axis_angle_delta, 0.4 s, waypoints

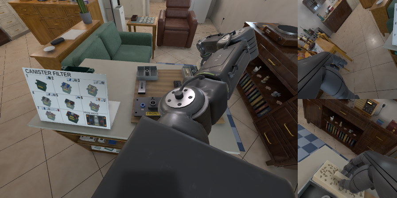R 44 -848 936, 22 -19 -96, -89 -45 -12, 7, tips 13 30 104, 20 50 105, 5 49 106, -8 35 48, -18 34 43. L 514 241 1244, 0 0 -100, -100 0 0, 81, tips 13 10 103, 18 -89 104, 3 -90 105, -11 -90 102, -24 -88 86. Base. Head -63 52. Camera 86 -70 1404, 28 -55 -79, -89 -45 0

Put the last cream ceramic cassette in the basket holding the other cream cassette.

right position: 0.5 -1.2 -0.9; rotation: -0.85 -0.53 0.03 1.2; gripper: 0.0; thumb: 0.2 1.8 -0.7; index: -0.1 -0.8 -0.3; middle: 0.0 -1.0 -0.4; ring: 0.0 0.0 0.1; little: 0.0 0.0 0.0
left position: 0.0 0.1 0.0
base: 0.0 0.0 0.0
head: 0.1 0.0
